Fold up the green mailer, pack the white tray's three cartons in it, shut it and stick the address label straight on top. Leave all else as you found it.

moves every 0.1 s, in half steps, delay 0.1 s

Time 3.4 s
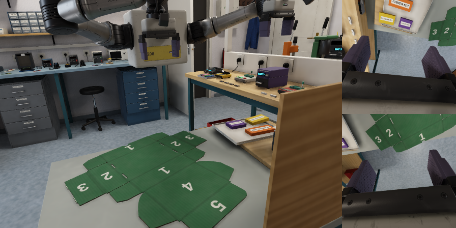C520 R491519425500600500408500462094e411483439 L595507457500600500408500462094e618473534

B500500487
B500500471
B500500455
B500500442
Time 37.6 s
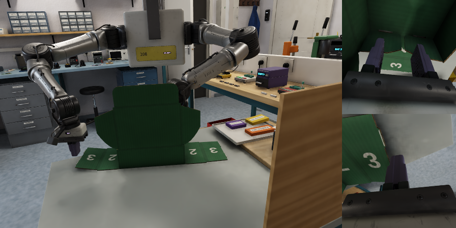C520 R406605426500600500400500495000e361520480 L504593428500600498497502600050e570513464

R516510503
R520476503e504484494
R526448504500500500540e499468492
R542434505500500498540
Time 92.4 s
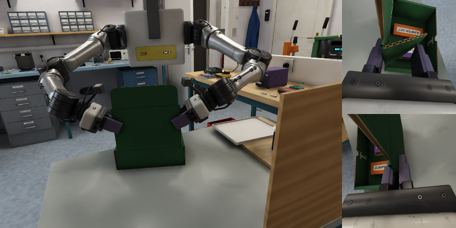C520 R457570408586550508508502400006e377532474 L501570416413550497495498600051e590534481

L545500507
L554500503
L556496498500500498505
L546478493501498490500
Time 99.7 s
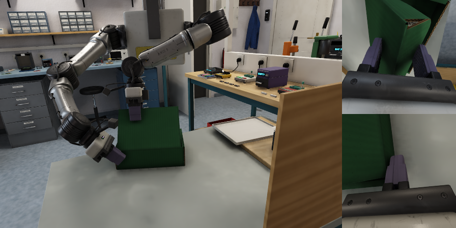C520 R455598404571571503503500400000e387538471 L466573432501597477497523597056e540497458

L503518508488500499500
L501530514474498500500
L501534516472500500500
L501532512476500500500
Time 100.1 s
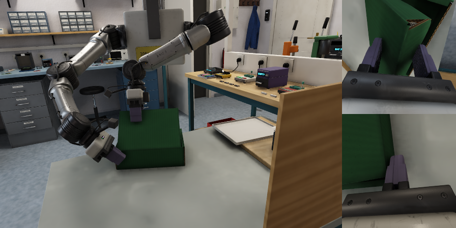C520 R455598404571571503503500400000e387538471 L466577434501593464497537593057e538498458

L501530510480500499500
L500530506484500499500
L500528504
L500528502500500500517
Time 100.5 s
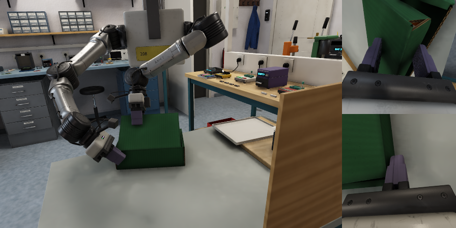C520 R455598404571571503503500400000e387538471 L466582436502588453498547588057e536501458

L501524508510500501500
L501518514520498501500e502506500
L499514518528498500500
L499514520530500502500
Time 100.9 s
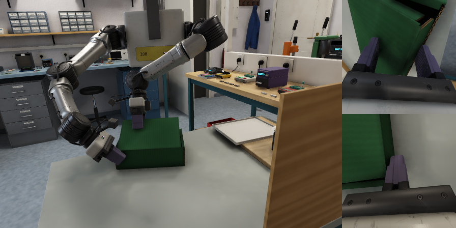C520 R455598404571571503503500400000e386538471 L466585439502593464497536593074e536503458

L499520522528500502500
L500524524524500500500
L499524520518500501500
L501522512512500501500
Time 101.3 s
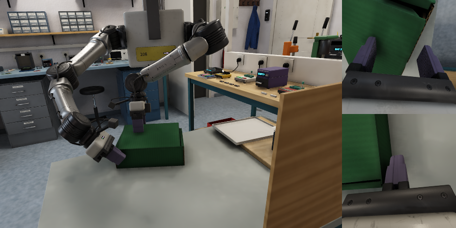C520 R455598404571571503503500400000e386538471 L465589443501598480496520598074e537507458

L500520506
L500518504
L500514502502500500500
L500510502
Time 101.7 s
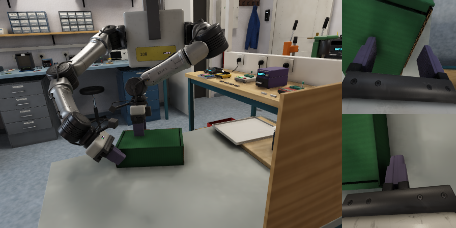C520 R455598404571571503503500400000e386538471 L465593444501598482497518598074e537510458

hold
R500500500
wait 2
R494496500 L500492502
R486492499 L502478504
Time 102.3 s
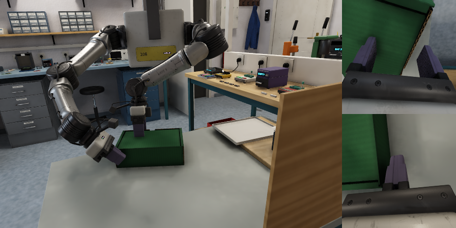C520 R455598404571571503503500400000e386538471 L465593444501598482497518598074e537510458

R474482498498500504500 L508456503498500500500e510462497
R466472498499502510500 L520442503494498498460e526452498
R460456499499504522500 L556448502484496497460e548450499
R460446503500504532500 L592468502472494496460
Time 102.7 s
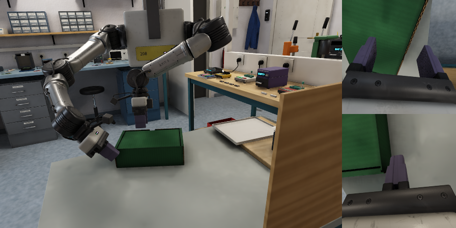C520 R449593404567575502502500400000e382534472 L469583445501598479496521598074e540503458

R467448510501504540500 L618482502464494494500
R473456518501502544500 L630486504461492492500
R480466525501500548500 L632488504461492492500e585478521
R488476531501500550500 L632488504461492492460e600502530
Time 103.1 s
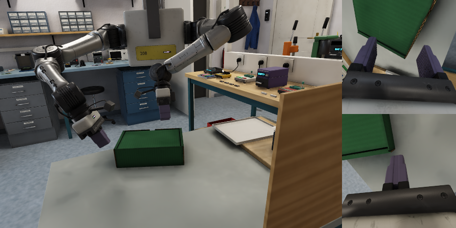C520 R442583406541591500500500400000e376519470 L495579445507589454492546588068e558496460

R492480533499500550500e521436479 L632488504459492493461e617532543
R492484533499500548500e515460489 L632488504459490493500e634564560
R494486524500500536500e523460487 L632488504459490493500e639578581
R497494516504500524500 L635488505459490491500e637572600
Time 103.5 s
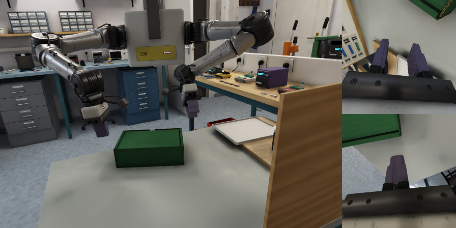C520 R439578413507600499500499400000e379508467 L523576446514571431490571570032e583501469

R498494506 L635488505459492491500e623558612
R500498502500500504500 L634486503459492491500e612544623
L635486505459492493500e599532632
L635486505459490493500e580518627
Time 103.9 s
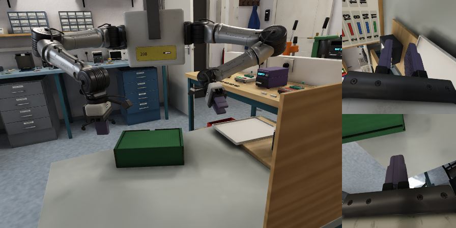C520 R439578414500600500500500400000e381503465 L551573447523547414491588546024e610513493

R500502500 L625492504463492492500e561510614
L610500499470494494500
L590514492480496495500
L571526483
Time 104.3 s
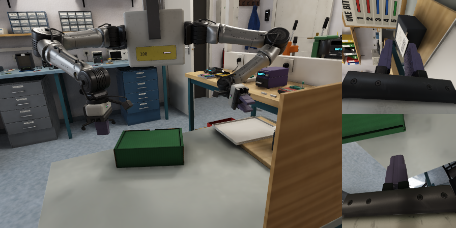C520 R439578414500600500500500400000e381503465 L577572448529523407493597522024e624516517

L559534480496500500500
L555538478
L551538481
L547534481
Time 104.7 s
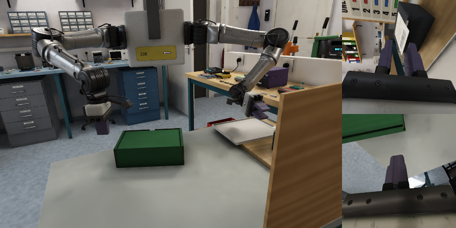C520 R439578414500600500500500400000e381503465 L590580443529520407494598519024e626516522

L537526486
L523516490
L510508497
hold
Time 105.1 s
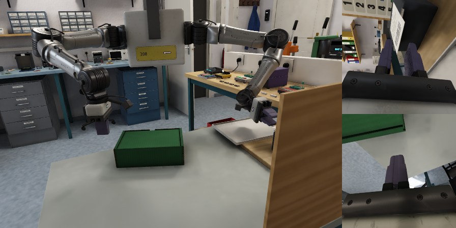C520 R439578414500600500500500400000e382503465 L597584441529520407494598519024e626517522

hold
L502502494
L503502486e495496484
L506502476e495496482
L508500469
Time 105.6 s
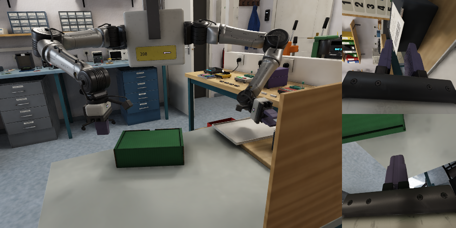C520 R439578414500600500500500400000e382503465 L597585439529520407494598519024e625517520

L510502467
L508502469500500500494
L506502476
L505500484
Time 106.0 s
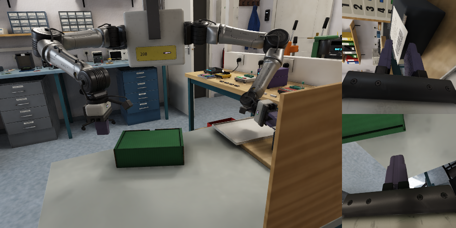C520 R439578414500600500500500400000e381503465 L599585432529520407494598519024e624517517

L503500492
L502500498500500500494
L500500500
L500500500500500500496
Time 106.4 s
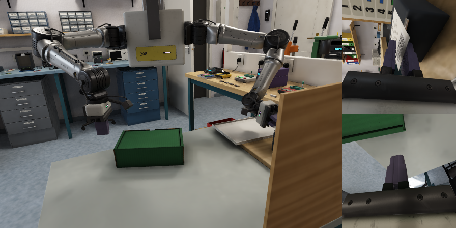C520 R439578414500600500500500400000e381503465 L600585431529520407494598519012e624517517

hold
L500500500500500500497
hold
hold
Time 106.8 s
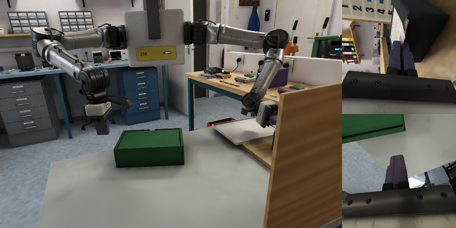C520 R439578414500600500500500400000e381503465 L600585430529520407494598519000e624517517

hold
L500502500502500500500
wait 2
L498494506
L495482510
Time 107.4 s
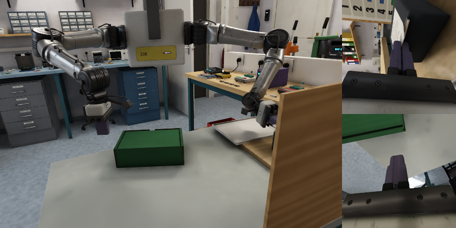C520 R439578414500600500500500400000e381504465 L600585430529521407494598520000e624517517

L491466523
L488450531
L470442534
L448440533
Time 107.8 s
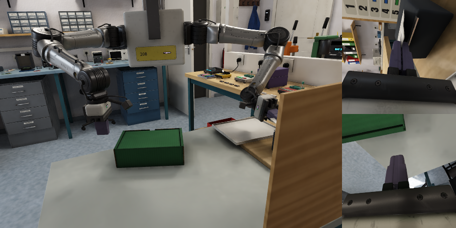C520 R439578414500600500500500400000e381504465 L598578435529521407494598520000e626514522

L420446527e497490488
L401458518e485498455
L390476499
L383492481
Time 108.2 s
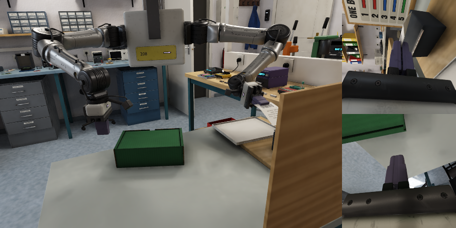C520 R439578414500600500500500400000e382503465 L579566441529521407494598520000e624513516

L380500472
L378504470e423538391
L378506470e413534393
L380504472e408536406
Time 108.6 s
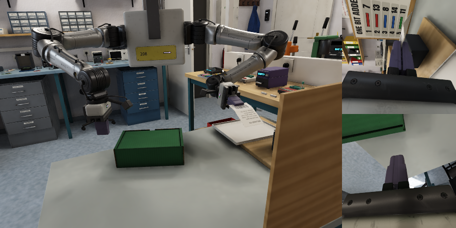C520 R439578414500600500500500400000e382503465 L554566435529521407494598520000e608521493

L380504474e404534416
L378504478500504500500e403530426
L375504488504512500500e408526440
L376504500506518502500e417522453
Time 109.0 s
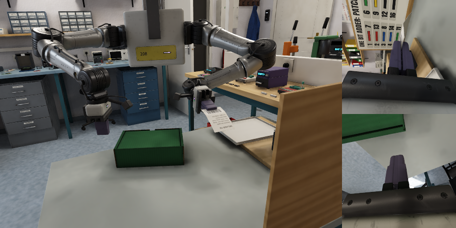C520 R439578414499600500500500400000e382503465 L527567430528521406494598520000e588528477

L375506514508524501500e421514459
L375506520510530501500e426508465
L377506522510528501500e426512471
L383506521508524501500e422514475
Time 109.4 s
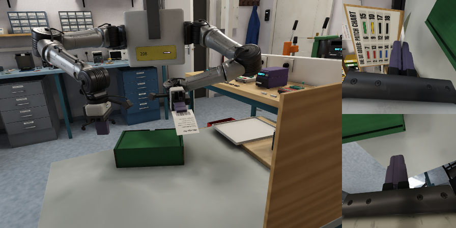C520 R439578414500600500500500400000e382503465 L500568433510528404498596528000e571531469

L397512519506516502500e423518481
L415516515502508502500e427524489
L441514512e445520493
L464508506500502500500
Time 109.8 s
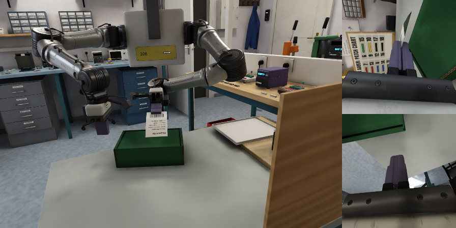C520 R439578414500600500500500400000e382503465 L479571436500531405500595531000e556535466

L484502501
L496500500
hold
hold
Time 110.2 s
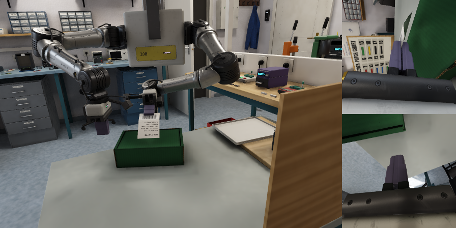C520 R439578414500600500500500400000e382503465 L476572437500531405500595531000e554536466

R512502503 L500514500
R528502504 L500526498
R555504509 L502530500
R573506511 L502530502
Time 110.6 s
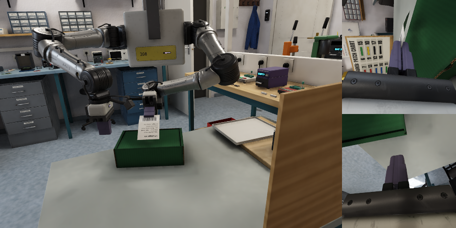C520 R443578415500600500499500400000e385504463 L476575437500531405500595531000e554538467

R587508515e561504478 L500530504
R589508514e565506480 L498528506
R587510513e567508482 L499528508
R581516513e563512486 L501528510
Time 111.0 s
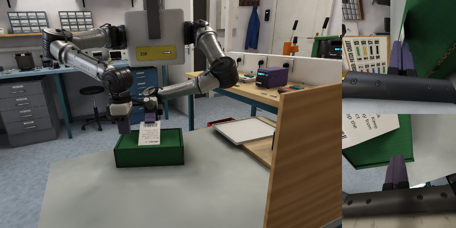C520 R461580418499600500500500400000e399506459 L476581438500531405500595531000e553541469

R569524512 L501524508
R553532509 L500518506
R532530504 L500514504
R520522505 L500510502
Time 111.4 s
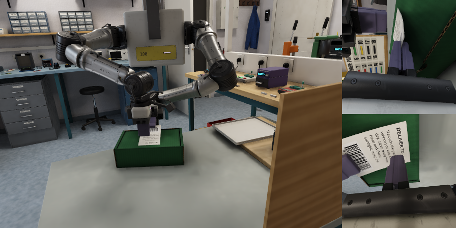C520 R475585420499600500500500400000e409510457 L476586439500531405500595531000e552544470

R508520501 L500506500
R502524500
R498522500
R500516500 L500500500
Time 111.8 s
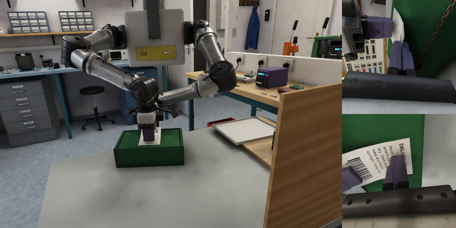C520 R477590420500600500500500400000e411513458 L476587439500531405500595531000e552545470

R500516500
R500520500 L500500502500500500513
hold
hold
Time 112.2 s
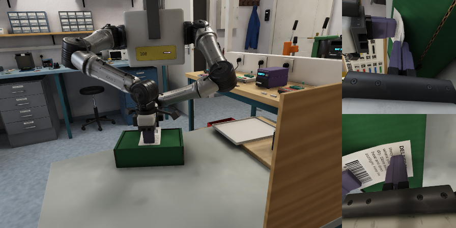C520 R477591420500600500500500400000e411514458 L476587439500531405500595531000e552545470

hold
hold
hold
hold
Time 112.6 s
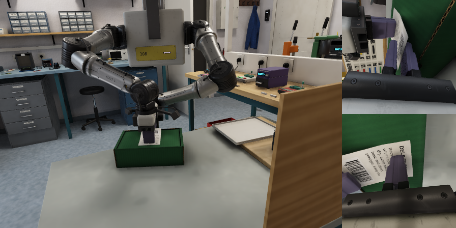C520 R477591420500600500500500400000e411514458 L476587439500531405500595531013e552545470

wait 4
L504500500
hold
hold
hold
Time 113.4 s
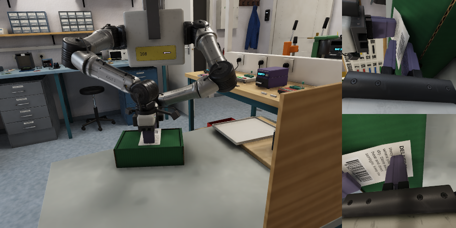C520 R477591420500600500500500400000e411514458 L476587439500531405500595531013e552545470

L501496516502500500500
L502494530506500500500e498498498
L503494544510500499500
L501498550512500499500
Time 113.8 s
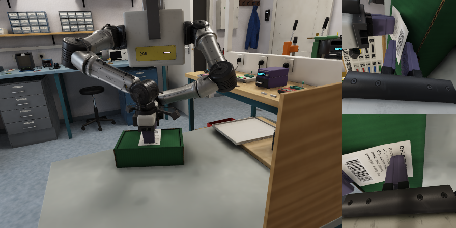C520 R477591420500600500500500400000e411514458 L477586445500534406500594534013e552545470

L501516546514500499500
L500534536512500499500
L501546518508500499500
L502550504e495518512
